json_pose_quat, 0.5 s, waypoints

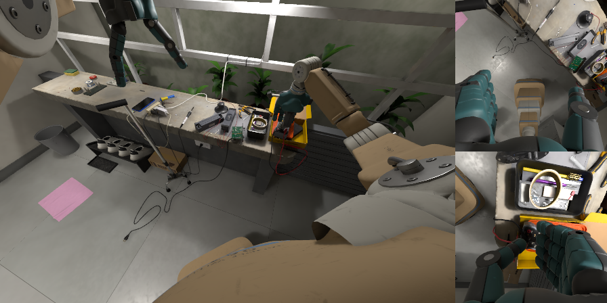R 531 -549 132, 10 -5 -99, 81 -58 11, 19, tips 0 -24 180, 43 21 183, 14 21 183, -14 21 183, -43 21 183. L 660 -33 434, 1 0 -100, 0 -100 0, 156, tips 0 97 180, 43 -93 183, 14 -93 183, -14 -93 183, -43 -93 183. Camera 101 -38 635, 57 -26 -78, -42 -91 0
{"right": {"position": [0.531, -0.549, 0.132], "rotation": [0.043, 0.888, 0.455, 0.035], "gripper": 0.019, "thumb": [0.000, -0.024, 0.180], "index": [0.043, 0.021, 0.183], "middle": [0.014, 0.021, 0.183], "ring": [-0.014, 0.021, 0.183], "little": [-0.043, 0.021, 0.183]}, "left": {"position": [0.660, -0.033, 0.434], "rotation": [0.001, 1.000, 0.001, 0.004], "gripper": 0.156, "thumb": [0.000, 0.097, 0.180], "index": [0.043, -0.093, 0.183], "middle": [0.014, -0.093, 0.183], "ring": [-0.014, -0.093, 0.183], "little": [-0.043, -0.093, 0.183]}}

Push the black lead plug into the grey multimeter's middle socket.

{"right": {"position": [0.534, -0.571, 0.136], "rotation": [0.041, 0.945, 0.323, 0.016], "gripper": 0.023, "thumb": [0.000, -0.026, 0.180], "index": [0.043, 0.022, 0.183], "middle": [0.014, 0.022, 0.183], "ring": [-0.014, 0.022, 0.183], "little": [-0.043, 0.022, 0.183]}}
